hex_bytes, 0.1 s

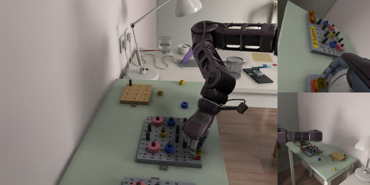R 152 499 586, 0 100 0, -74 0 -67, 5, tips 6 28 103, 14 54 104, 5 37 53, -8 36 47, -18 35 43. Base. Camera 538, -1 47 88, 100 3 0

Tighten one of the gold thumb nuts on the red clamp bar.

800800800800800800FFF800800800800800800800800800800800800800800800800800800
